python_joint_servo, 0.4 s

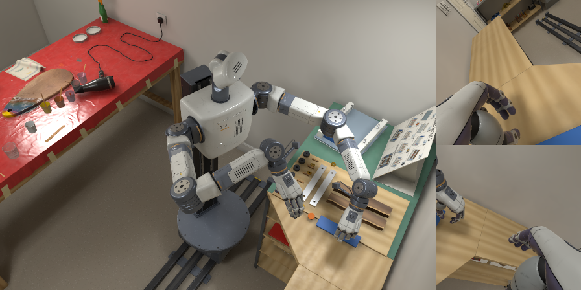R joints 102 30 -74 104 -110 98 -110, 551 -73 1161, 0 0 -100, 100 0 0, 96, tips 15 -12 123, 21 106 124, 4 106 125, -13 107 122, -28 104 102. L joints 89 26 -99 55 122 -54 -50, 698 119 928, 0 0 -100, -38 92 0, 21, tips 15 -29 125, 23 -65 125, 6 -65 126, -10 -41 66, -21 -39 60. Torso joints 680. Base. Camera 994 -742 2296, -53 41 -74, 61 80 1
right.servo_j([1.785, 0.529, -1.295, 1.818, -1.920, 1.703, -1.927])
right.gripper.move(0.096)
right.move_thumb(0.015, -0.012, 0.123)
right.move_index(0.021, 0.106, 0.124)
right.move_middle(0.004, 0.106, 0.125)
right.move_ring(-0.013, 0.107, 0.122)
right.move_little(-0.028, 0.104, 0.102)
left.servo_j([1.545, 0.450, -1.727, 0.953, 2.135, -0.947, -0.869])
left.gripper.move(0.021)
left.move_thumb(0.015, -0.029, 0.125)
left.move_index(0.023, -0.065, 0.125)
left.move_middle(0.006, -0.065, 0.126)
left.move_ring(-0.010, -0.041, 0.066)
left.move_little(-0.021, -0.039, 0.060)
torso.move(0.680)
base.move(0.000, 0.000, 0.000)

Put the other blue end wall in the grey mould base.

left.servo_j([1.571, 0.414, -1.810, 0.930, 2.052, -1.061, -0.856])
left.gripper.move(0.063)
left.move_thumb(0.015, -0.008, 0.125)
left.move_index(0.023, -0.086, 0.125)
left.move_middle(0.006, -0.086, 0.126)
left.move_little(-0.022, -0.039, 0.060)
